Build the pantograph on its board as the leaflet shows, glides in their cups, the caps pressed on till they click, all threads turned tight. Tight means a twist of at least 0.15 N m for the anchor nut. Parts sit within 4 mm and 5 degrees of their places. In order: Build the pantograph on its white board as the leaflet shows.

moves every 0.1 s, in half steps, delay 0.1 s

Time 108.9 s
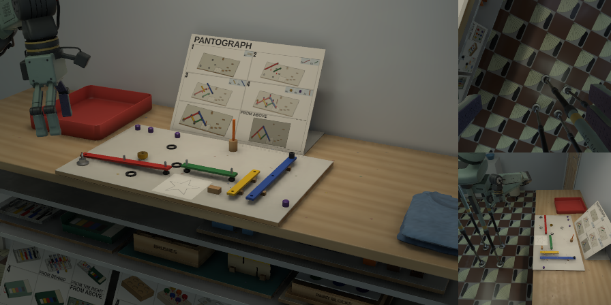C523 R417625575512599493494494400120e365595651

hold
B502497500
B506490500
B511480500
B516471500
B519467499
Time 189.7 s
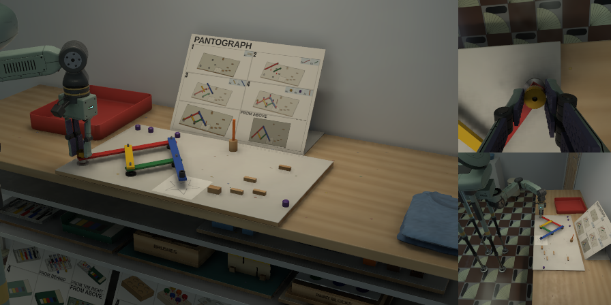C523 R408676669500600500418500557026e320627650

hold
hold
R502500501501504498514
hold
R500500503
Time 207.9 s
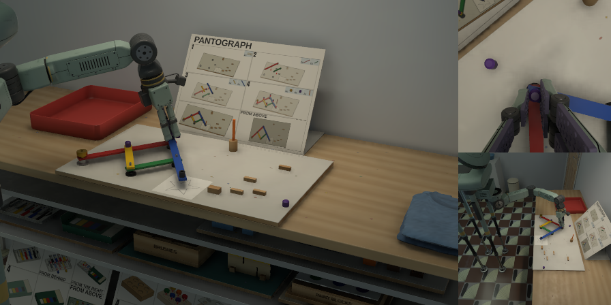C523 R463675696524596511540500408015e363632665

hold
hold
hold
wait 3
R500488500500500500503
R500476500
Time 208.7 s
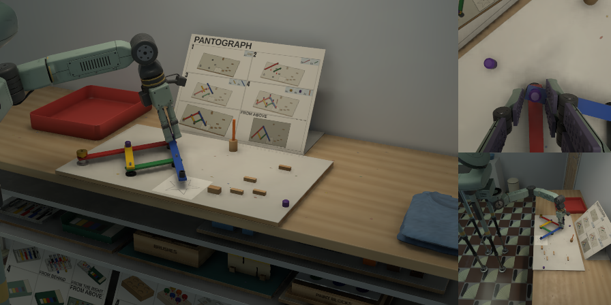C523 R463674696524597510540500408028e363632665

R502464504500496500500
R502462511500488500500
R502470528499470502500
R502486546499454502500
R504496557500444500500
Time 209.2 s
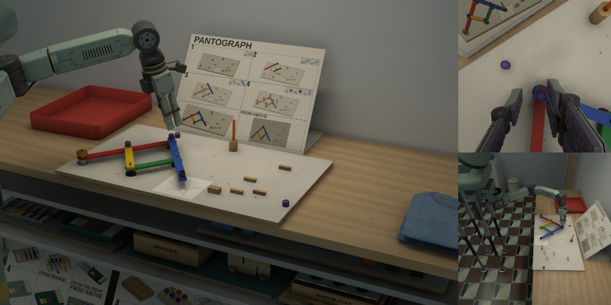C523 R463666702521597514558500418031e367626665

R506500561503442500500
R504500547503454500500
R502500531503468500500
hold
R499500504500496500500
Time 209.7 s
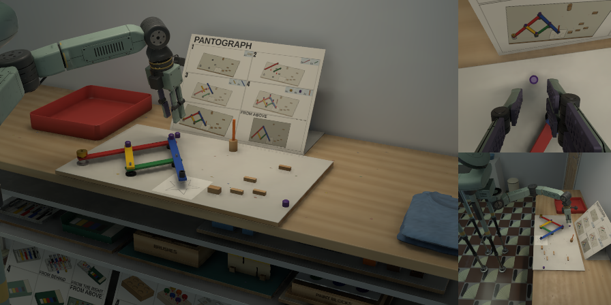C523 R464666712515597521582500443031e373624665

R500500500
hold
hold
hold
R506516509
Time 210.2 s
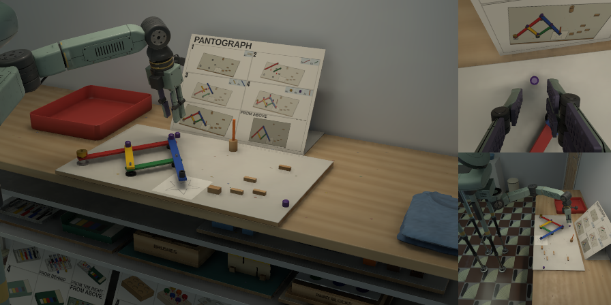C523 R464666712515597521582500443031e373624665

R511534515
R511552515
R507558510
R504552508
R502536504
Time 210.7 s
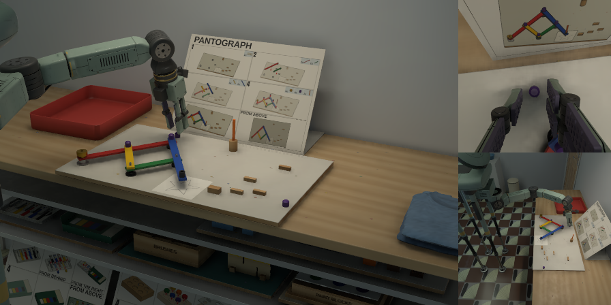C523 R466678716514597521582500443031e376629665

R500520500
hold
hold
R500500500500500500476
hold
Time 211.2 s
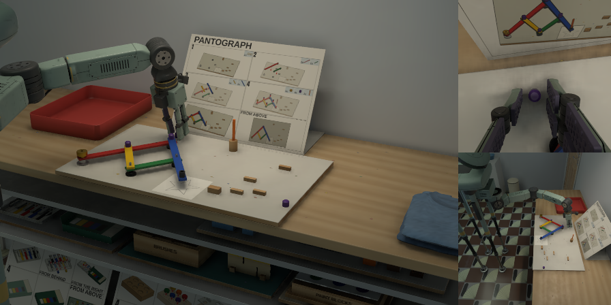C523 R466681716515597521582500443031e376631665

hold
hold
hold
hold
hold
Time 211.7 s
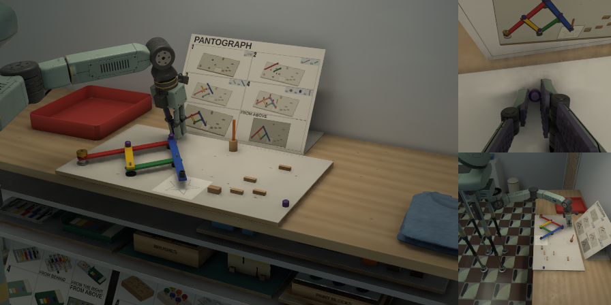C523 R466681716514597521582500443014e376631665

hold
hold
hold
R500486500
R500470497501500498500
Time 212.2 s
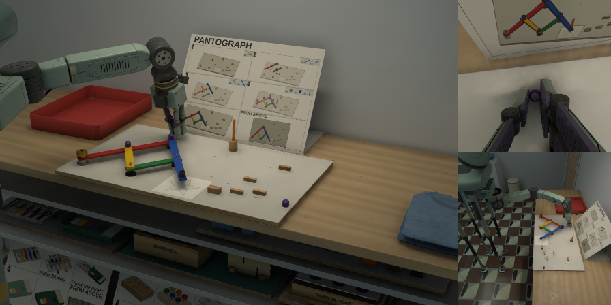C523 R466680716515597521582500443014e376630665

R495450489504500498500
R489440477504502498500
R480438452506504495500e451478500
R471450427509504494500e432488498
R461472406508506496500e425494495
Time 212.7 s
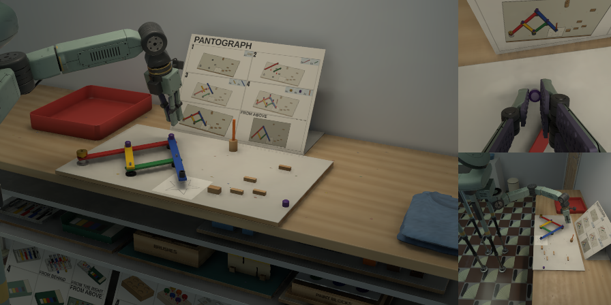C523 R462666706519595527581500442014e366625665

R458488394504506498500e429500493
R455498387500508500500
R452500385496508502500
R452504385495508504500
R453504383492506504500
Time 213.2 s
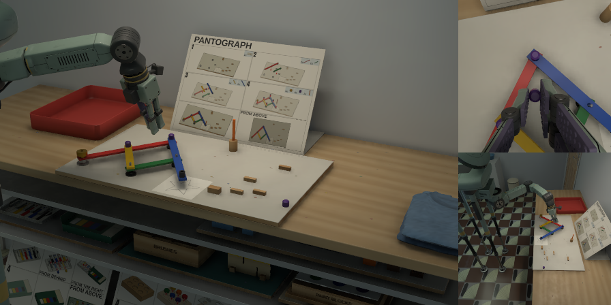C523 R451664677521594527577501437014e349624663

R455502387491506506500
R458504397490506507500
R466516417490506507500
R476528441491504506500
R487532466e497522500
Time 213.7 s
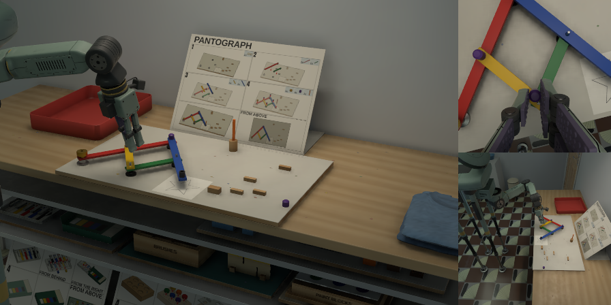C523 R441667654518596520574500433014e343625661

R494528484
R498518496
hold
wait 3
R502502501
R500506500
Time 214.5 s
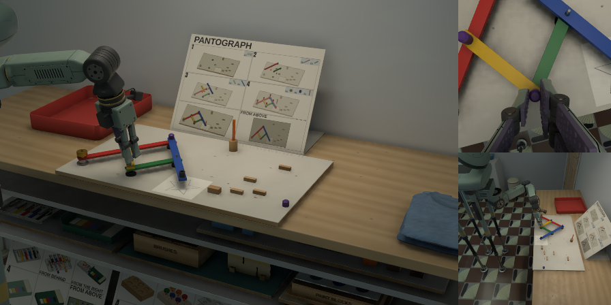C523 R440671652518597519574500433014e343627661

R500510500
R500510500
R500510500
R500512500
R500514500
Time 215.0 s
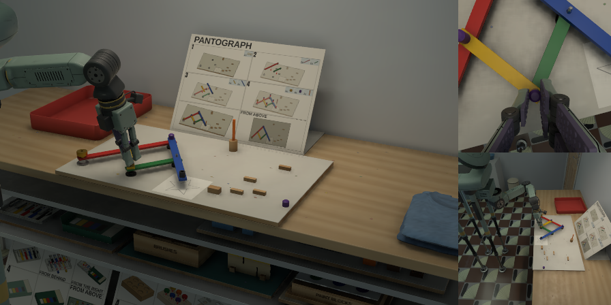C523 R440674652518597519574500433014e343629661

R500512500
R500516500
R500516500
R502502501500500500500
R500502500499500502500
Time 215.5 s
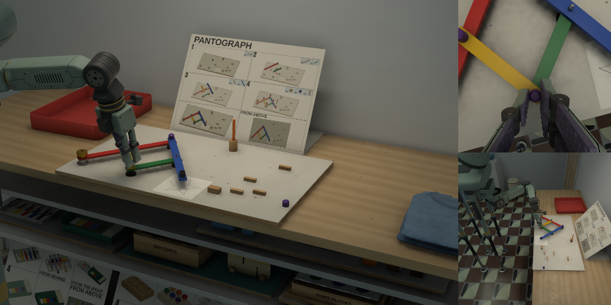C523 R440675652518596520574500433014e342629661

hold
R500502500
hold
hold
R500502500500500500514
hold
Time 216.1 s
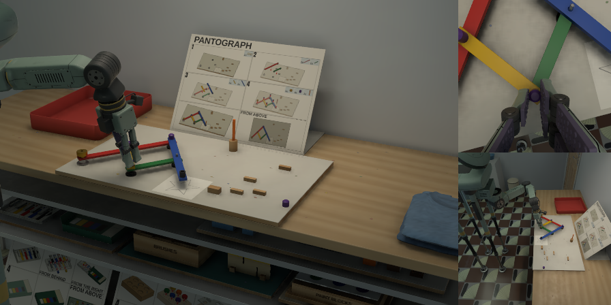C523 R440674652517597519574500433014e343629661

hold
hold
hold
hold
R500486500499500502503
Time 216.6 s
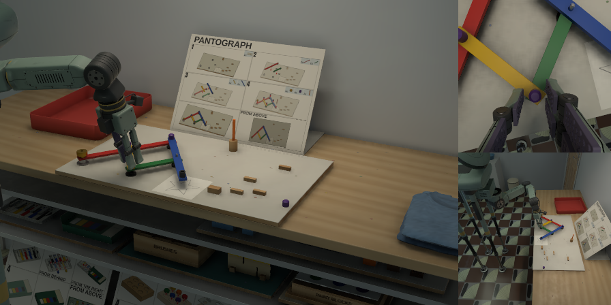C523 R440675652517597519574500433028e343629661

R501472498
R508458496501502498500
R519454491502504497500
R538464481502508497500
R563478471503512495500
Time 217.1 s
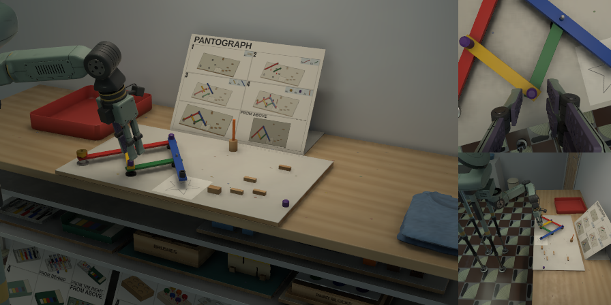C523 R443666650519596520573500431031e347623662

R586490458503518492500
R603496453503522492500
R609500447502522494500
R611502444501522496500e614500503
R610500446501522496500e611504496
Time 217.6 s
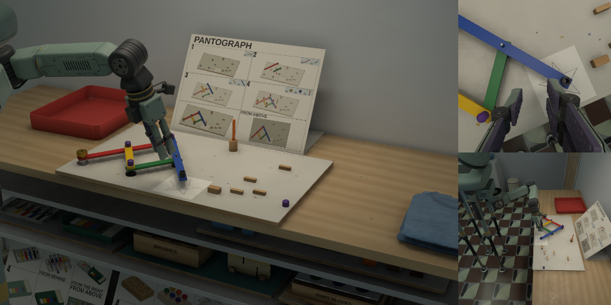C523 R467664639526595518560498420031e373621665

R609500447501522496500
R610500446500522497500
R610500446501522498500
R610502446502524497500
R610500446502524497500
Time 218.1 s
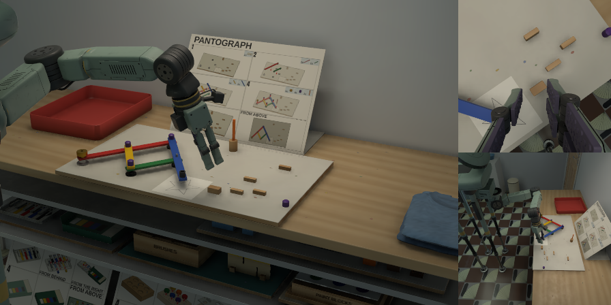C523 R496664625530594513543498410031e401620659

R610500446502522501500
R609502447502520504500
R598504452500520507500
R583508459499518509500
R559512473498512506500
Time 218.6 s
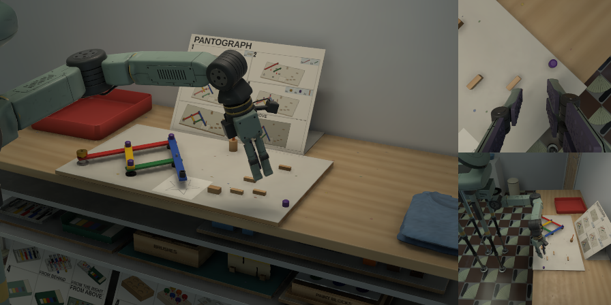C523 R523664611528596507525500403031e427619643

R536512484499508504500
R516508494
hold
R500502500
hold
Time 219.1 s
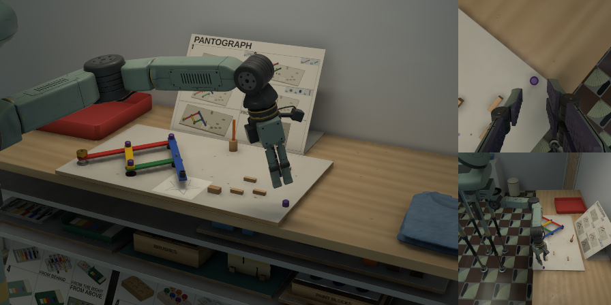C523 R530666608525597505520500402031e432620639

R502504501
R509516504
R517534504
R519550504
R515558503
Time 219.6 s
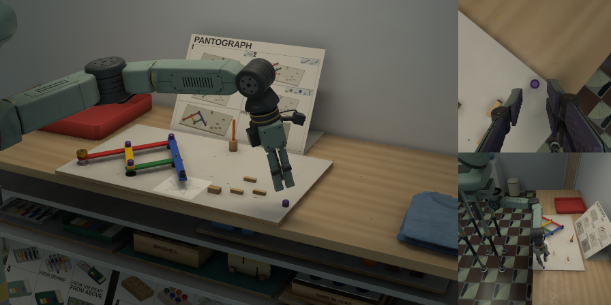C523 R532671608525597505520500402031e434623638

R508552503e503532500
R502538501e502524501
R500520500e499514502
Re499504502
hold
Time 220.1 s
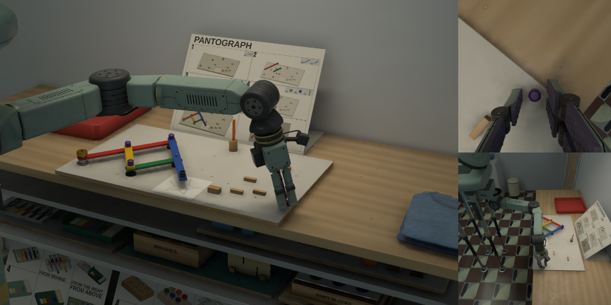C523 R534681609525597505520500402031e434628638

R500500500500500500476
hold
hold
hold
hold
